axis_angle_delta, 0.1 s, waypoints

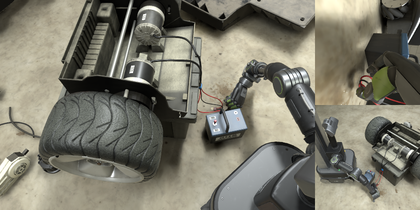R 463 -241 28, 46 52 -72, -76 66 0, 27, tips 16 22 113, 17 79 113, 6 50 71, -13 46 64, -26 44 58. Camera 172 295 1119, 42 -23 -88, -63 -77 -10

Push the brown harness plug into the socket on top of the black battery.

position: 1.2 1.9 -0.7; rotation: 0.26 0.67 -0.70 0.7; gripper: 2.7; thumb: 0.0 0.0 0.0; index: 0.0 0.0 0.0; middle: 0.0 0.0 -0.1; ring: 0.1 0.0 0.0; little: 0.0 0.0 0.0
